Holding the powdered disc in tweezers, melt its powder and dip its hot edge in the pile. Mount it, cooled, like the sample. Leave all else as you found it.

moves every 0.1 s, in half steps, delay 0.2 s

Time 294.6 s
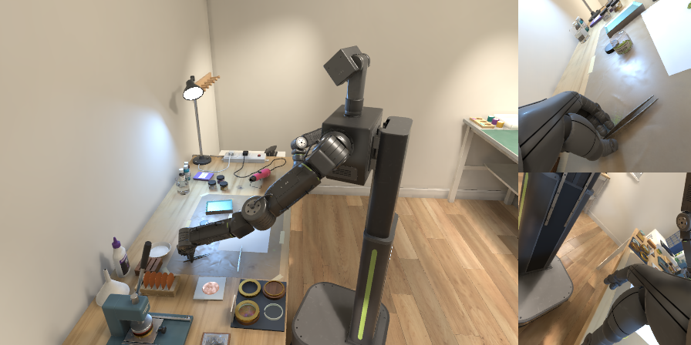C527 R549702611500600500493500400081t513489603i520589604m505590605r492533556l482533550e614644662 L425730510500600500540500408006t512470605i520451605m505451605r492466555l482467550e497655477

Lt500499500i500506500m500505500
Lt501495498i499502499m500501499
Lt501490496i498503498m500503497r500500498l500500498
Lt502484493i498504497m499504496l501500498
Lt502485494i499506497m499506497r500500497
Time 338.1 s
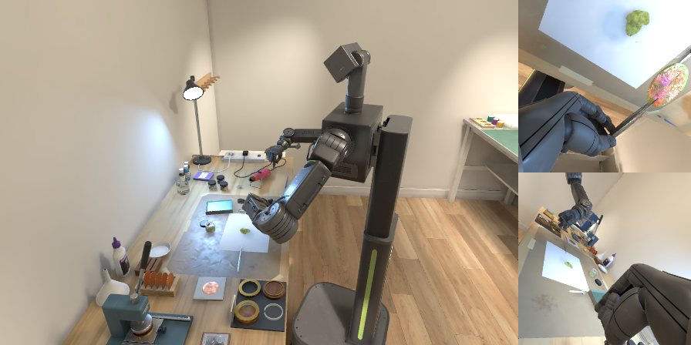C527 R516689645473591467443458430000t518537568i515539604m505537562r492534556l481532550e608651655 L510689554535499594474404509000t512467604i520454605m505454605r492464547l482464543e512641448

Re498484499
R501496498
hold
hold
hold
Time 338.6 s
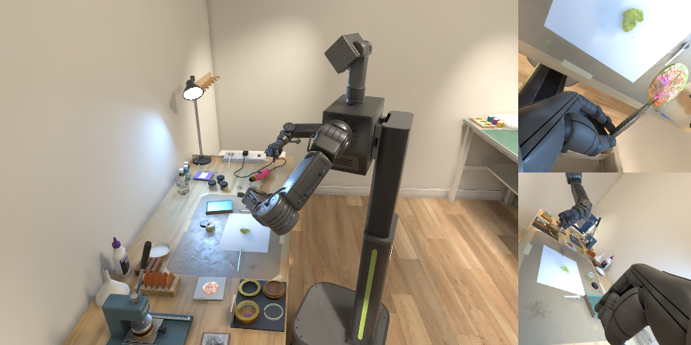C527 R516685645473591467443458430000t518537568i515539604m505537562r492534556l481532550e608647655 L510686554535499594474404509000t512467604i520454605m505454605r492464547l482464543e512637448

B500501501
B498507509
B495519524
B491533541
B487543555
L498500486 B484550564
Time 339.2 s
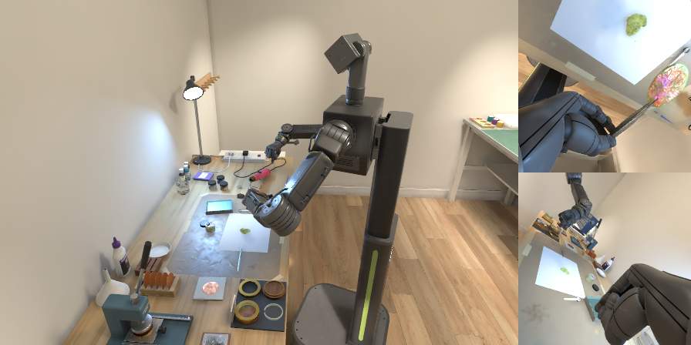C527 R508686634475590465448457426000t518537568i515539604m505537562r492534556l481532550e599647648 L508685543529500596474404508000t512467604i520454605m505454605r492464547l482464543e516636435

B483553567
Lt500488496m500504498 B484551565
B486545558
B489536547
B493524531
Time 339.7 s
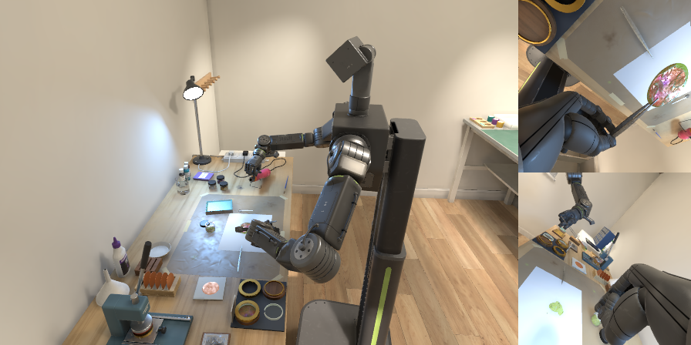C527 R484685580485591461467458416000t518537568i515539604m505537562r492534556l481532550e570646617 L506686491506499600472404500000t511467605i520454605m505454605r492464547l482464543e539637392

B497511515
B500509511
B502518522
B503532539
B503545554
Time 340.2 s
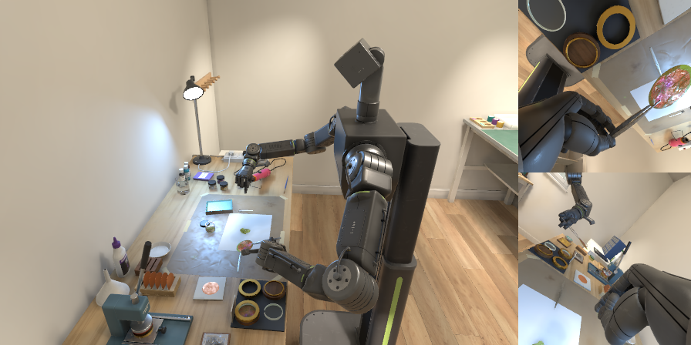C527 R479685565487590459473457414000t518537568i515539604m505537562r492534556l481532550e560647604 L507685478498500600472404499000t511467605i520454605m505454605r492464547l482464543e549637377

B503554563
B503557567
B503555565
B503548558
Lt502488495m500505497 B502538547
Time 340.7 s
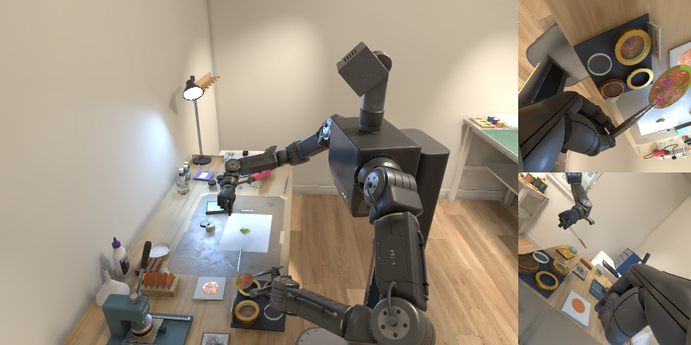C527 R463685504497591458494458409000t518537568i515539604m505537562r492534556l481532550e533646567 L511686427474499597473404492000t511467605i520454605m505454605r492464547l482464543e574636343

B501525532
B501512514
hold
L498498509498500499500
hold
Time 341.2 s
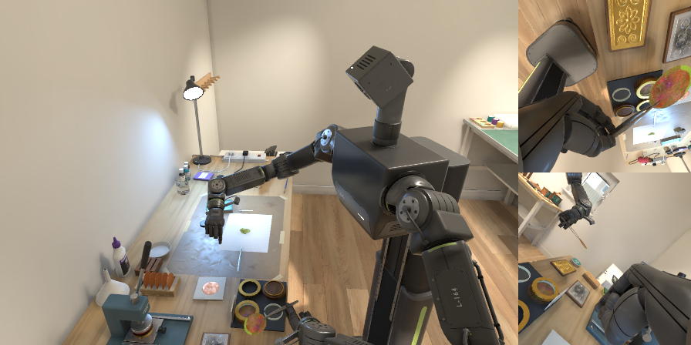C527 R461685480502591458503458409000t518537568i515539604m505537562r492534556l481532550e524646548 L516686407465499594475404489000t512467604i520454605m505454605r492464547l482464543e587637330

hold
hold
hold
hold
hold
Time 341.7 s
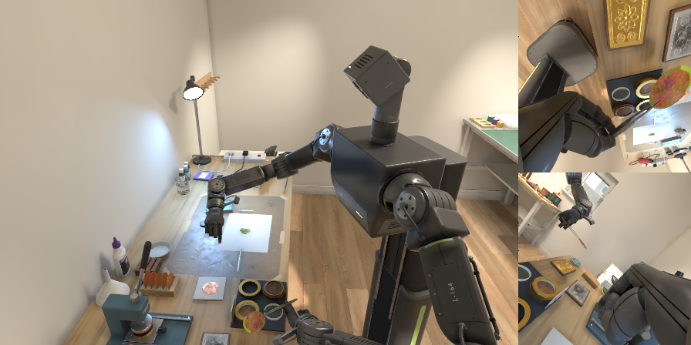C527 R461685480502591458503458409000t518537568i515539604m505537562r492534556l481532550e524647548 L516686408465499594474404490000t512467604i520454605m505454604r492464547l482464543e587637330

L503506525500510500500
L504512549500520500500
L507520579500532500500
L509524599500538500500
L510528610500542500500
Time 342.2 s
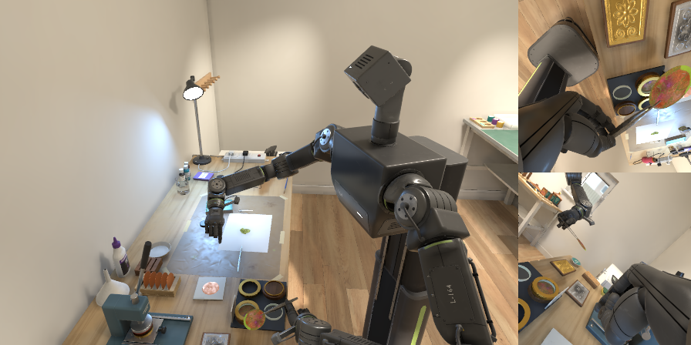C527 R461685481502591458503458409000t518537568i515539604m505537562r492534556l481532550e524647548 L517688415475499597473404492000t512467604i520454605m505454605r492464547l482464543e582642333

L511528613499544502500
L511528613499544502500
L511528613499544502500t503488496m499505498
L511528613497544500500
L510528610497544500500
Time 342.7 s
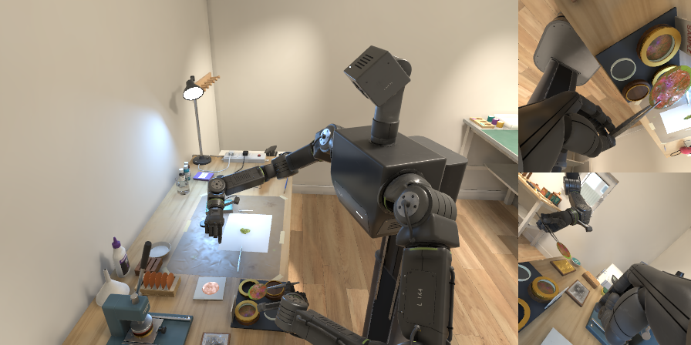C527 R461685481502591458503458409000t518537568i515539604m505537562r492534556l481532550e524646549 L520694441508499600472404501000t512467604i520454605m505454605r492464547l482464543e566655348

L509524596497538500500
L507518575500530500500
L507510543500518500500
hold
hold
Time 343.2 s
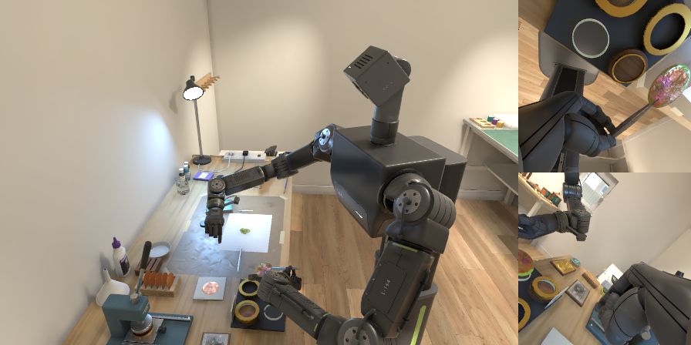C527 R461685481502591458503458409000t518537568i515539604m505537562r492534556l481532550e524646549 L522699460534500594473404509000t512467604i520454605m504454605r492464547l482464543e552661366

hold
hold
hold
hold
hold
hold
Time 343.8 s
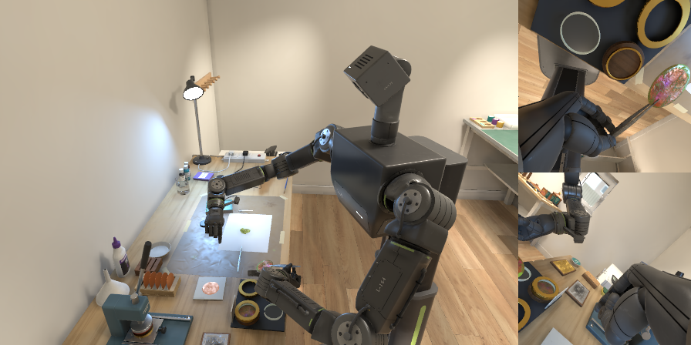C527 R461685481502591458503458410000t518537568i515539604m505537562r492534556l481532550e524646549 L522700461536500593474404510000t512467604i520454605m504454605r492464547l482464543e551661367

Lt501488496
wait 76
Li498508497
hold
hold
hold
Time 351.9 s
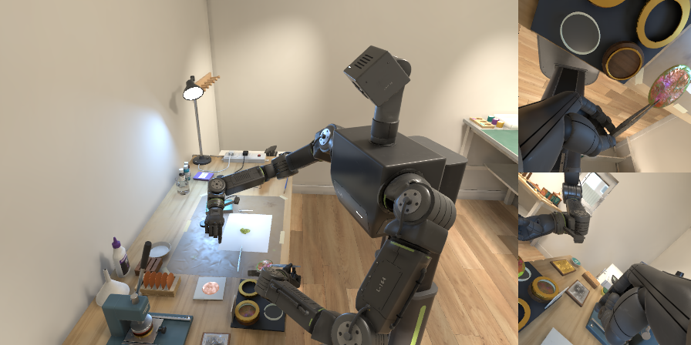C527 R461685481502591458503458410000t518537568i515539604m505537562r492534556l481532550e524646549 L522700461536500593474404510000t512467604i519454605m504454605r492464547l482464543e551661367

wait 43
Li499507497m500504499
hold
hold
hold
hold
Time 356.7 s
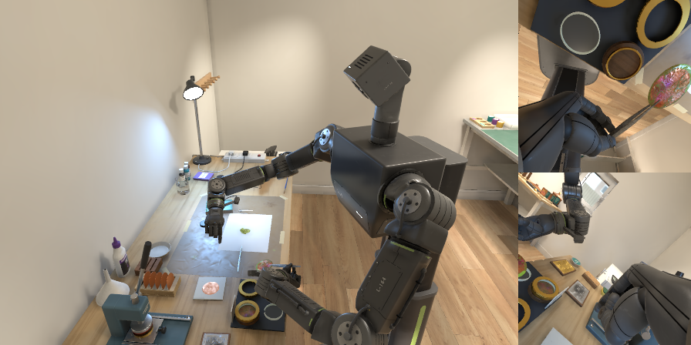C527 R461685481502591458503458410000t518537568i515539604m505537562r492534556l481532550e524646549 L522700461536500593474404510000t512467604i520454605m505454606r492464547l482464543e551661367

hold
hold
hold
hold
Lt501489496m500505497
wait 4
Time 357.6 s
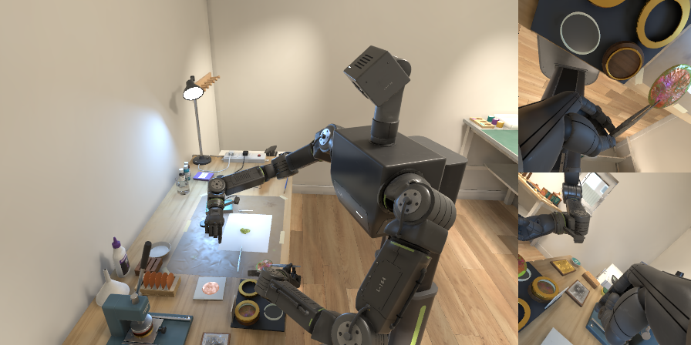C527 R461685481502591458503458410000t518537568i515539604m505537562r492534556l481532550e524646549 L522700461536500593474404510000t511467604i520454605m505454605r492464547l482464543e551661367

hold
hold
hold
hold
hold
hold
hold
hold
hold
hold
hold
hold
hold
hold
hold
hold
hold
hold
Lt502488496
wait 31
Lt503488496m500505498
hold
hold
hold
hold
hold
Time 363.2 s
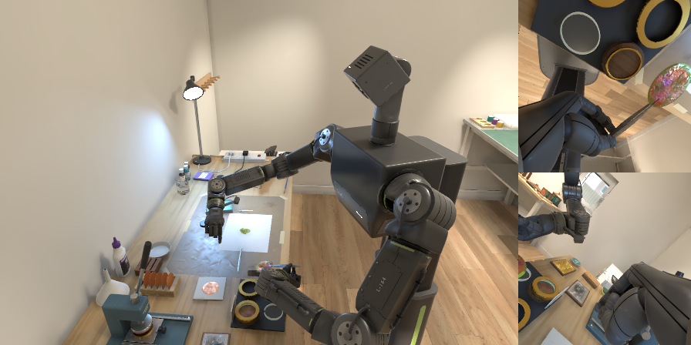C527 R461685481502591458503458410000t518537568i515539604m505537562r492534556l481532550e524646549 L522700461536500593474404510000t512467605i520454605m505454605r492464547l482464543e551661367

hold
hold
hold
hold
hold
hold
hold
hold
hold
hold
hold
hold
hold
hold
hold
Lt502488496i499506498m500506497
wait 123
Li499505498
hold
hold
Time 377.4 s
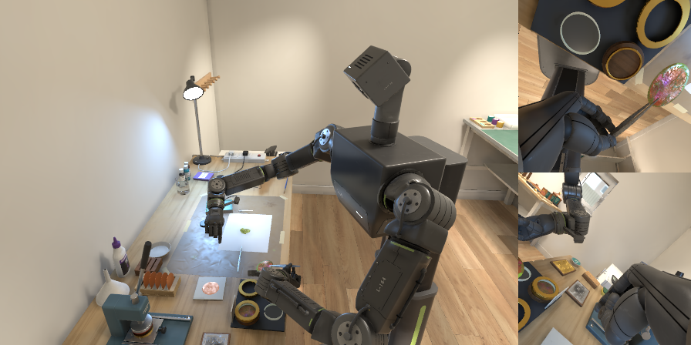C527 R461685481502591458503458410000t518537568i515539604m505537562r492534556l481532550e524646549 L522700461536500593474404510000t513467605i520454605m506454605r492464547l482464543e551661367

hold
hold
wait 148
Lt500489496
hold
hold
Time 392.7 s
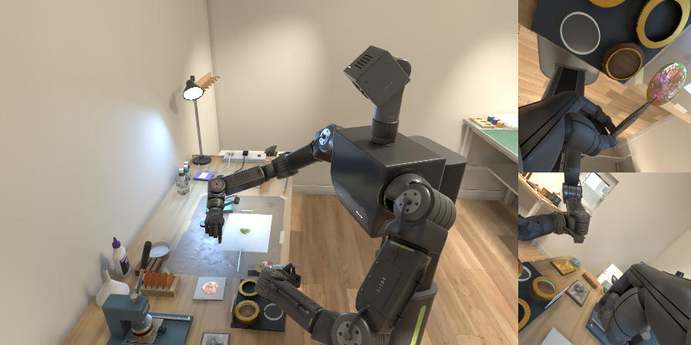C527 R461685481502591458503458410000t518537568i515539604m505537562r492534556l481532550e524646549 L522700461536500593474404510000t513467605i520453605m506454605r492464547l482464543e551661367

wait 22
Lt502489496
hold
hold
hold
hold
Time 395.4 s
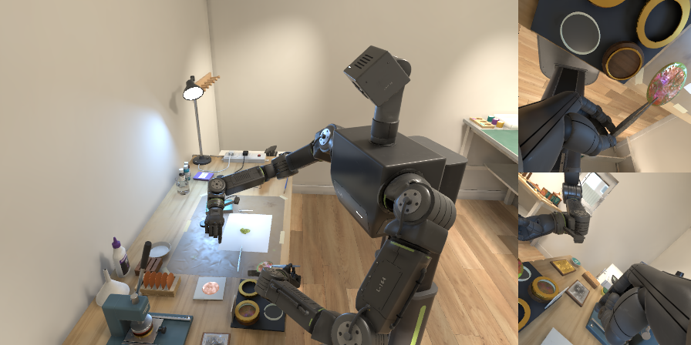C527 R461685481502591458503458410000t518537568i515539604m505537562r492534556l481532550e524646549 L522700461536500593474404510000t513467605i520453605m506454605r492464547l482464543e551661367

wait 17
L509512495
L519524489499500502500
L531538484
L539544477500500503500
L540552475500500503500
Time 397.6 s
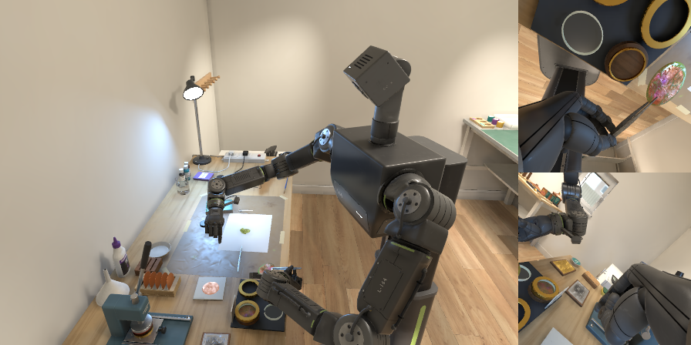C527 R461685481502591458503458410000t518537568i515539604m505537562r492534556l481532550e524646549 L526704459536500593474404510000t513467605i520453605m506454605r492464547l482464543e554662366

L537554478499500504500e525508491
L527552485
L515544491
L507532495
L504522498
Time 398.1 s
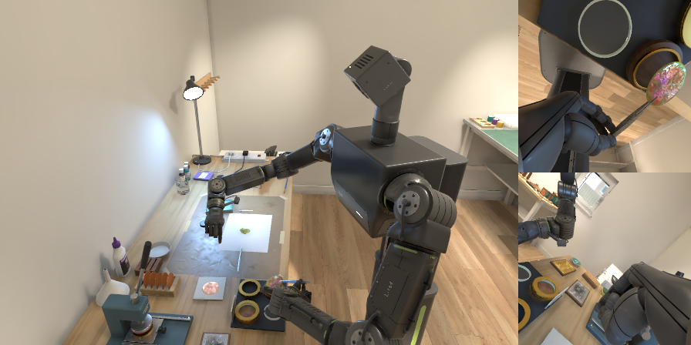C527 R461685481502591458503458409000t518537568i515539604m505537562r492534556l481532550e524646548 L531715455536501593476403510000t513467605i520453605m506454605r492464547l482464543e559664365

L501516498
L500512500
L497510500500500503500
L496510502501500506500
L496508502
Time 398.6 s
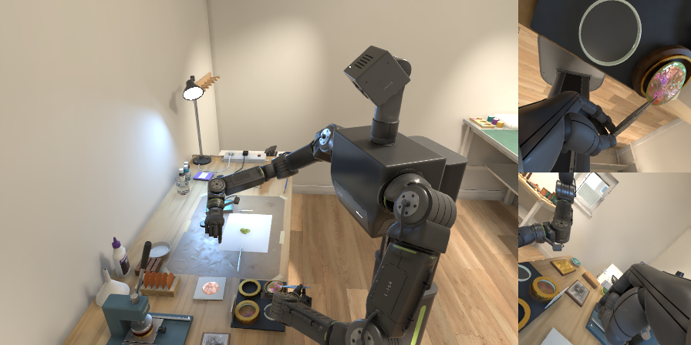C527 R461685481502591458503458409000t518537568i515539604m505537562r492534556l481532550e524646548 L531719455536501593476403510000t513467605i520453605m506454605r492464547l482464543e559665366

L496508502501500506500
L499506502502500504500
L501506498503500505500
L501504498502500504500
hold
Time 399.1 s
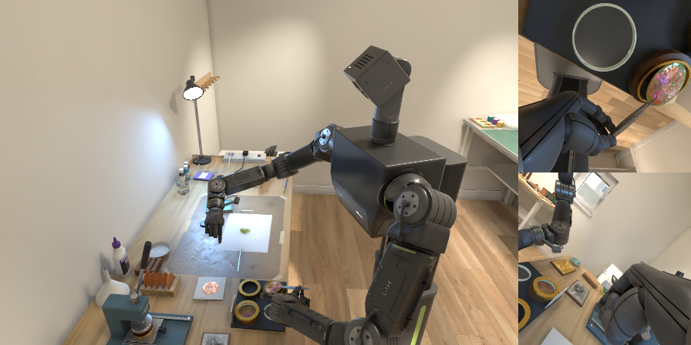C527 R461685481502591458503458410000t518537568i515539604m505537562r492534556l481532550e524646549 L530721456536501593480402509000t513467605i520453605m506454605r492464547l482464543e559666368

hold
L501498498
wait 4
Lt500490497i499505498
Lt500493498i499504499m499504498
Lt500494498i499503499m499503499
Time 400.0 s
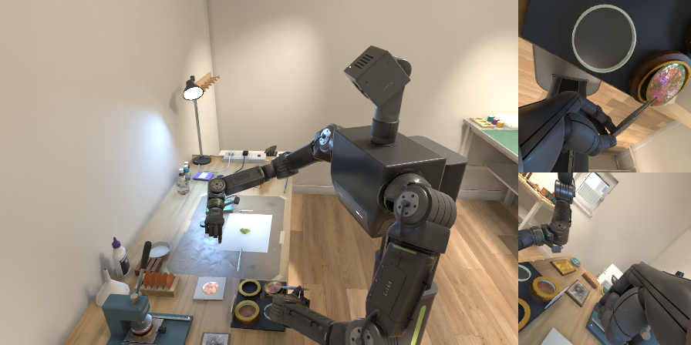C527 R461685481502591458503458410000t518537568i515539604m505537562r492534556l481532550e524647548 L530721456536502593481402509001t513467605i520453605m506454605r492464547l482464543e560666368

Lt500495498i499502499m499502499r499500501l501501501
Lt500496498m500501499r500500502l501501502
Lt500497499i500502499r500501503l501501503
Lm500501500r500501503l500501503
Li500501500m500501500r500501503
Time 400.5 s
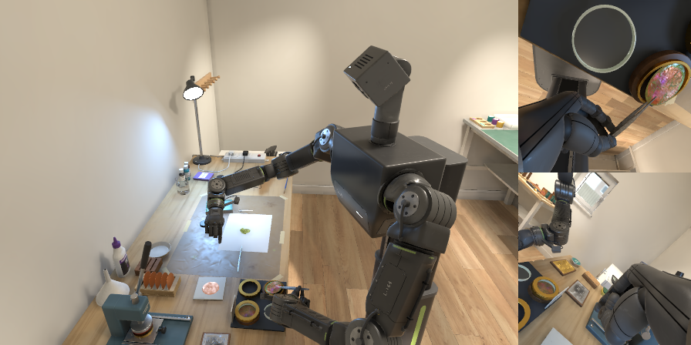C527 R461685481502591458503458410000t518537568i515539604m505537562r492534556l481532550e524647548 L530721456536502593481402509002t512468604i520453605m505454605r492465549l482466545e560666368

Ll500501502
Lt500497499r500500502
hold
Lm500501499l500500501
Lr500500501
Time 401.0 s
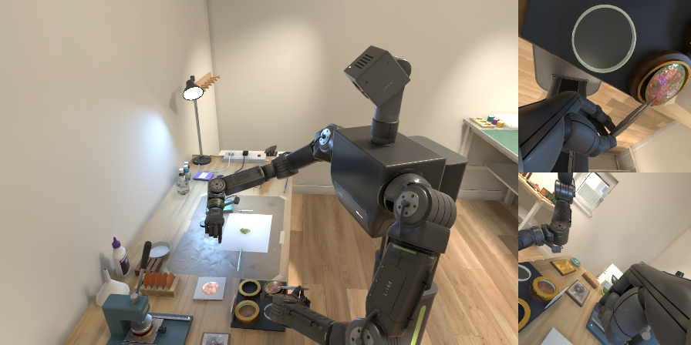C527 R461685481502591458503458409000t518537568i515539604m505537562r492534556l481532550e524646549 L530721456536502593481402509003t512468605i520452606m505453605r492466553l482467547e560666368

hold
Lt500498500
hold
L504498498
hold
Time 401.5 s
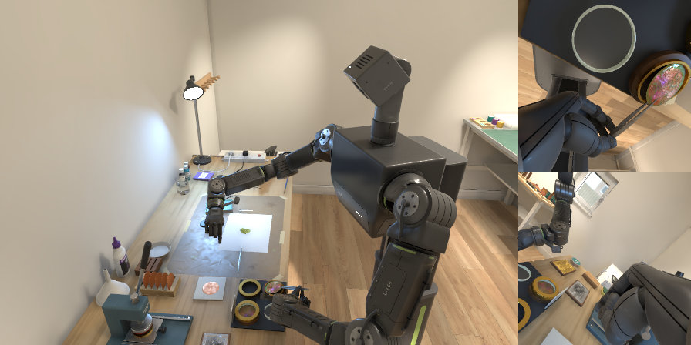C527 R461685481502591458503458409000t518537568i515539604m505537562r492534556l481532550e524646548 L530721456536502593481402509003t512469605i520452606m506453605r492466553l482467548e560666368

hold
L501500498
hold
hold
hold
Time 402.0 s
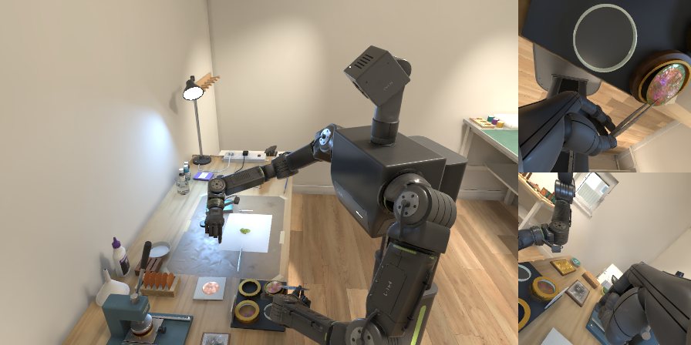C527 R461685481502591458503458409000t518537568i515539604m505537562r492534556l481532550e524647548 L530721455536502593481402509003t512468605i520452606m506453605r492466553l482467548e560666367

L504498498
L508498496
L511498496
L512496494
L514496496
L514496496
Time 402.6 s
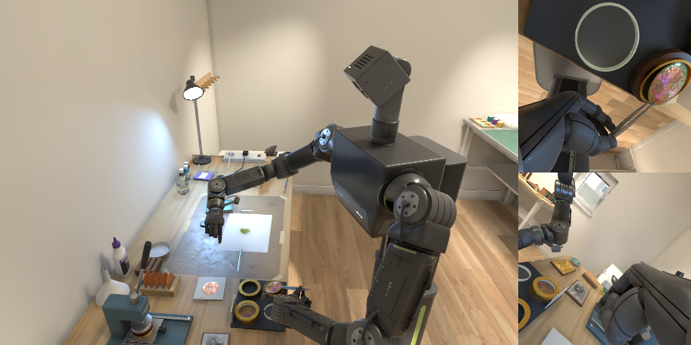C527 R461685481502591458503458410000t518537568i515539604m505537562r492534556l481532550e524647548 L531721455536502593481402509003t512468605i520452606m506453605r492466553l482467548e561666366

L512498497
L512498494
L515498494
L516496492
L521494493
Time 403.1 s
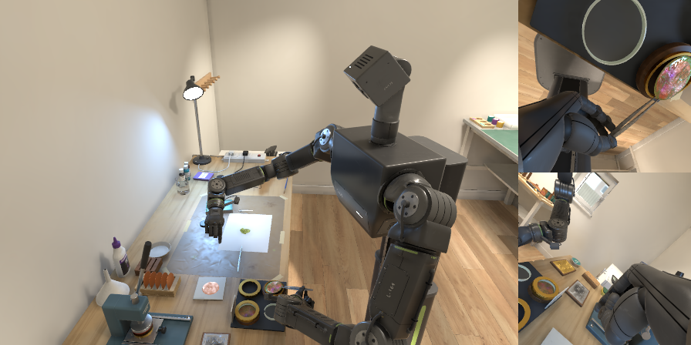C527 R461685481502591458503458410000t518537568i515539604m505537562r492534556l481532550e524647548 L534721454536502593481402509003t512468605i520452606m506453605r492466553l482467548e562665365

L521494493
L515496494
L508498496
hold
hold
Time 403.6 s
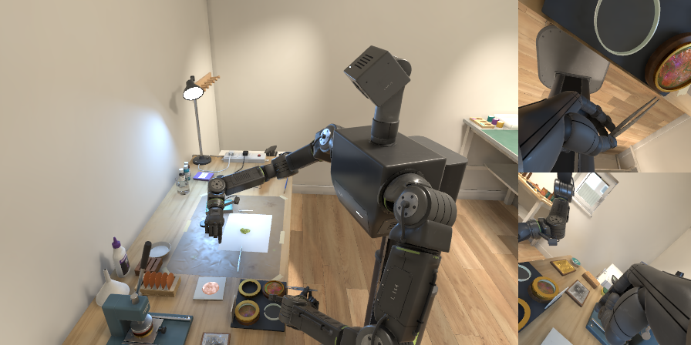C527 R461685481502591458503458409000t518537568i515539604m505537562r492534556l481532550e524647548 L537720453536502593481402509003t512468605i520452606m506453605r492466553l482467548e564665362

Ri500501500
Rt500500506i499508502m500500503
Rt498494523i499523504m499503518
Rt496474536i501536503m499521536
Rt495455529i503541499m500541537
Rt497458514i505531497m501549524l501500500
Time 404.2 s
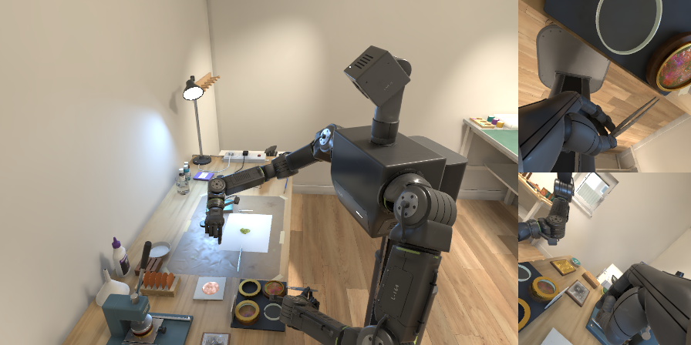C527 R461685481502591458503458409017t515525597i514563608m504545590r492534556l481532550e524647548 L537720453536502593481402509003t512468605i520452606m506453605r492466553l482467548e565665362

Rt499475501m501531508
Rt500490498i503510497m501518500
Rm500507500
Rm500504500
hold
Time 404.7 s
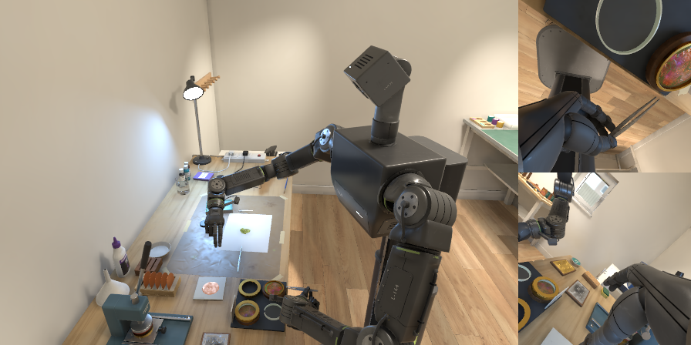C527 R461685481502591458503458409081t513490603i519586605m505589605r492534556l482532550e524647548 L537720453536502593481402509003t512468605i520452606m506453605r492466553l482467548e565665362

hold
Rt500507501i501497500m500496500 L503478492502496501500t501496499i499502499
R505500497i501497500m500495500 L506456482502492501500t501495498i499503499
R521506483504494501500i500498500m500495500 L511438457502486501500r500500499
R539516467510488500500i500502499m500496500 L512434433502484501500l501500499
R559526447516482502500i500503498 L515440413502484501500
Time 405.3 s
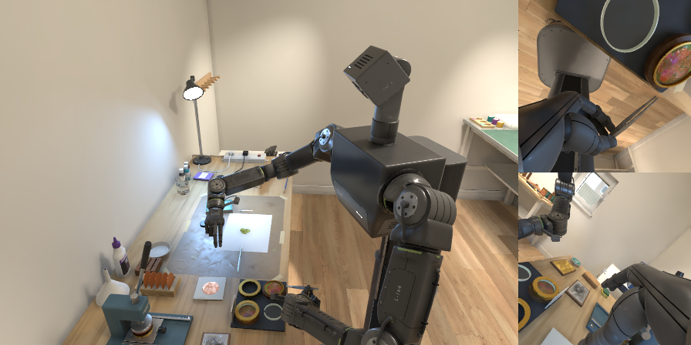C527 R462686480502591459505459409073t513497604i520579607m505584605r492534556l482532550e524647548 L538712448530502595481402508002t513467604i520452605m506453605r492466553l482467548e567663357

R575534434520478503500i500503498 L517450401503486502500r500500499e551440418
R584538426522476505500i500504498 L519458395503486502500
R587540426522474505500i501503498 L517464394503486502500
R588540427522474505500i501503498 L517466394502486501500
R587540428521474506500i500502499 L518466397502488501500
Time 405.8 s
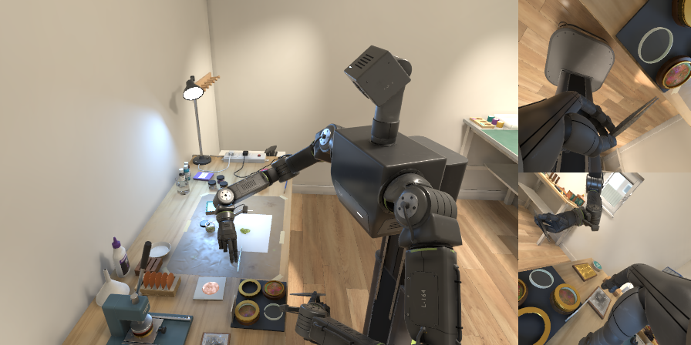C527 R479695465506597475522474406072t513497604i520579607m505583605r492534556l482532550e524649546 L540702426518501598482402505002t513468604i520453605m506453605r492466552l482467547e579650339

R585538427522474507500i500504498 L514466411502490501500
R585540427521474509500i500504498 L512472433502492501500
R585540427521474509500 L508482461502494501500
R586540430518474509500
R573532440517478508500
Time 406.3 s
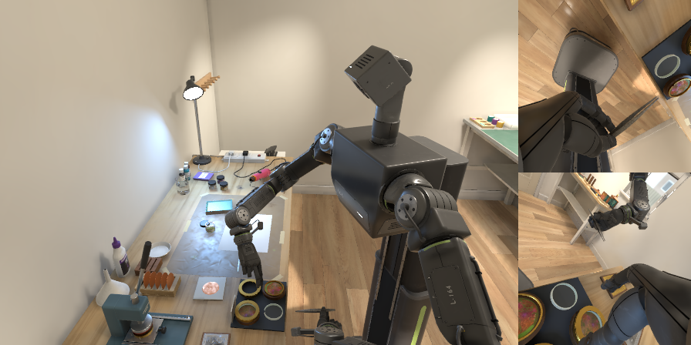C527 R498704449504600493542492410072t513497604i519579607m505583605r492534556l482532550e522655536 L542696410511501599483401503002t513468604i520453605m506453605r492466552l482467547e589637330

R559524455512484507500 L502498501
R537514473506490505500
hold
hold
R502500501500500500500
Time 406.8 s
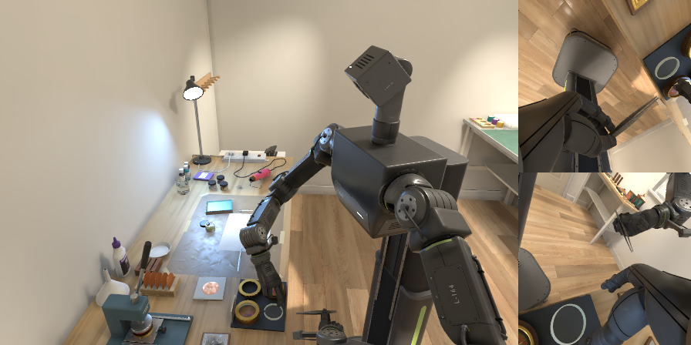C527 R507709441500600500551500414072t513497604i519579607m505583605r492534556l482532550e521659527 L542696410511500599483401502002t513468604i520453605m506453605r492466552l482467547e589636330

hold
hold
hold
L500500503
hold
L502500504
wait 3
R500518503
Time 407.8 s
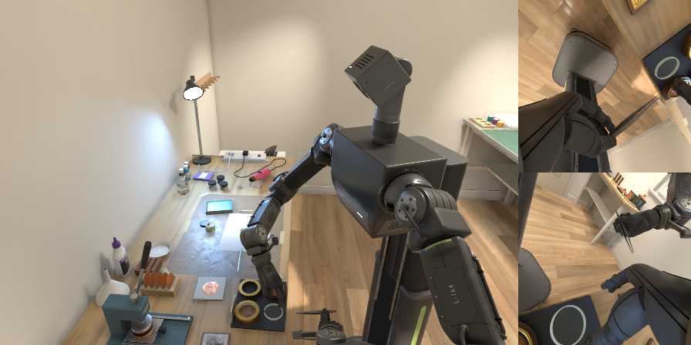C527 R507709441500600500551500414072t513497604i519579607m505583605r492534556l482532550e521660527 L542696410511500599483401502002t513468604i520453605m506453605r492466552l482467547e589636330

R499538504
R501560506 Lt500497499m499502499
R499568507
R498570506
R498564506
R500546503
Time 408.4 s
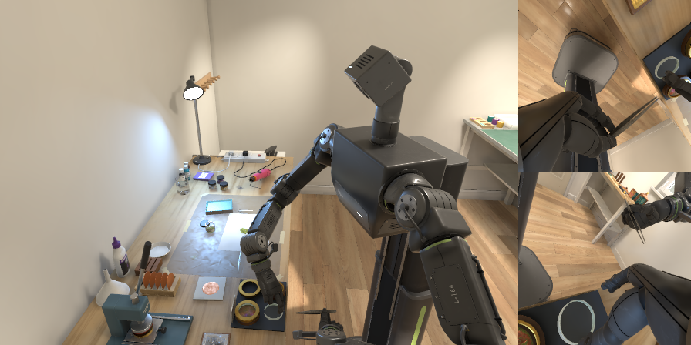C527 R507720441500600500551500414072t513497604i519579607m505583605r492534556l482532550e524662525 L542696410511500599483401502002t512468604i520453605m505453605r492466552l482467547e589636330

R502528504
R500516503
R500512503
hold
hold
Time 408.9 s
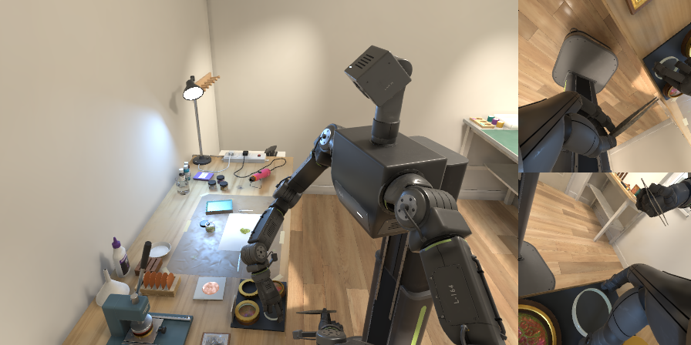C527 R506728442500600500551500414072t513497604i519579607m505583605r492534556l482532550e525664523 L542696410511500599483401502002t512468604i520453605m505453605r492466552l482467547e589636330

hold
Rt500504500i500506498m500497500
Rt500506500i500504498m500495500
Rt500506500i501503498
Rt500506500i501503498m500495500
Rt500506500i501503498m500495500
Rt500506500i500503498m500495500
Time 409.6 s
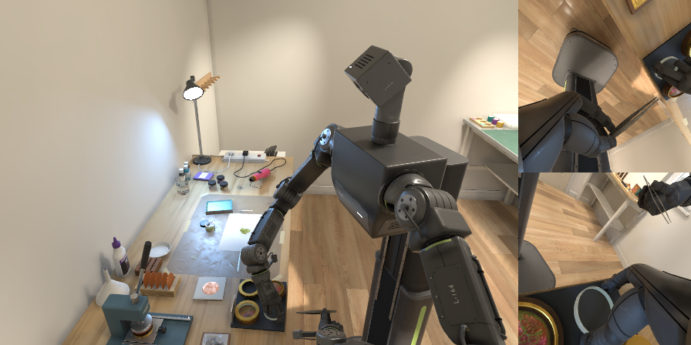C527 R506729442500600500551500414063t513503604i520579607m505577605r492534556l482532550e525664523 L542696410511500599483401502002t512468604i520453605m505453605r492466552l482467547e589636330

Rt500505500i500508498m500495500
Ri500506499m500498500r500500499
Rt500509500i500502499m500496499r500500498l500501498
Rr500500497l501500498
Rt500510500i500497501m500494500l501500498
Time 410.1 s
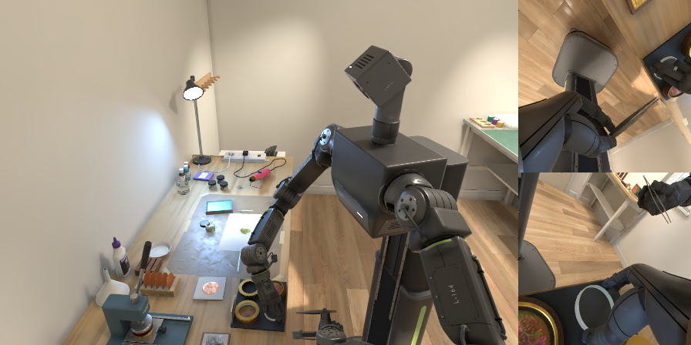C527 R506729442500600500551500414061t513507604i520584606m505575605r492534555l482533550e525664523 L542696410511500599483401502002t512468604i520453605m505453605r492466552l482467547e589636330

Rt500508500m500492500r500500498l501500498
Rr500500498l501500498
Rr500500498l500500498
Rr500500498l500500498
R502500501
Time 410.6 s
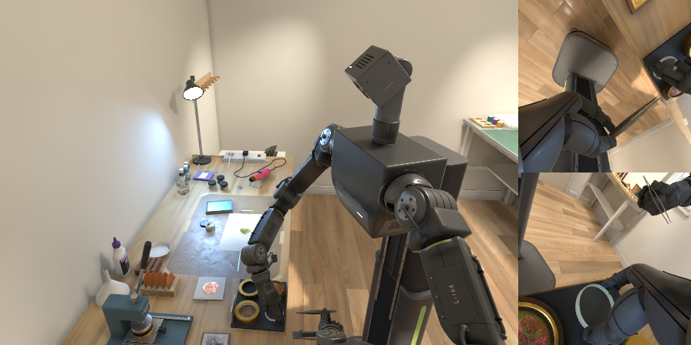C527 R506729442500600500551500414058t513508605i520581607m505576605r492534551l482533546e525664523 L542696410511500599483401502002t512468604i520453605m505453605r492466552l482467547e589636330

Rt499508499r500500498l500501498
Lt499496499m501501500
hold
Rr500501498l500501499
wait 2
R502482504
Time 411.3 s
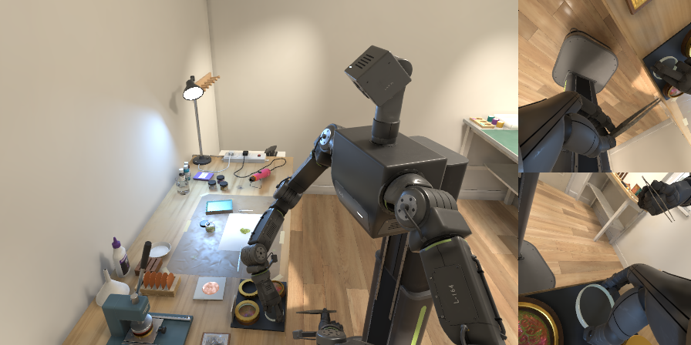C527 R506729442500600500551500414058t513508604i520581607m505576605r492534548l482534543e525664523 L542696410511500599483401502002t512468604i520453605m506453605r492466552l482467547e589636330

R504462508
R504444521r500501499l500501499
R504436537
R505442555
R507454569 Lt501496499m499502499
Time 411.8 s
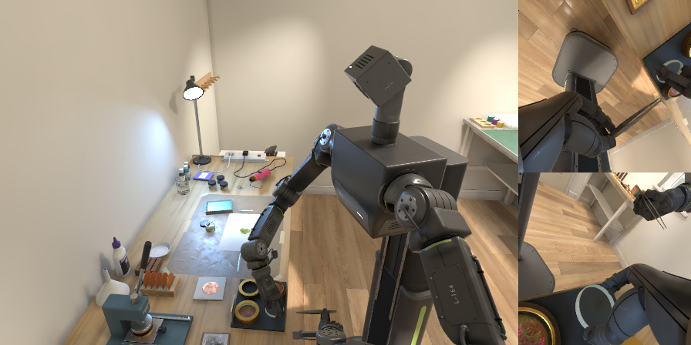C527 R507722444499600500551500414058t513508604i520581607m505576606r492535547l482535543e525661528 L542696410511500599483401502002t512468604i520453605m506453605r492466552l482467547e589636330

R509472579
R510488581
R507502569
R506512551
R503512528
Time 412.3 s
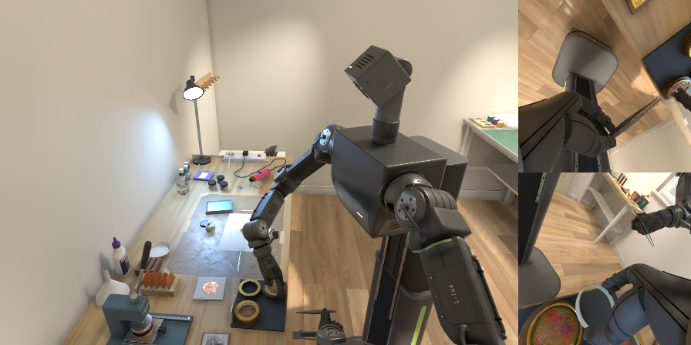C527 R508715460499600500551500414058t513508604i520581607m505576606r492535547l482535542e528654543 L542696410511500599483401502002t512468605i520453605m505453605r492466552l482467547e589636330

hold
R502502504
hold
hold
hold
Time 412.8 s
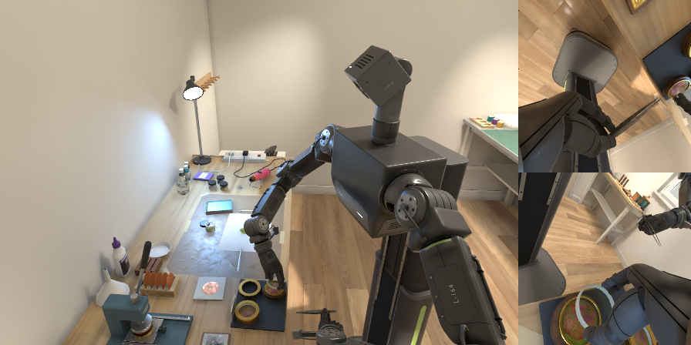C527 R509716465500600500551500414058t513508604i520581607m505576606r492535547l482535542e529653545 L542696410511500599483401502002t512468605i520453605m505453605r492466552l482467547e589636330

R498504503
R496512505
R494518508
R494522508
R494522508
R496520505
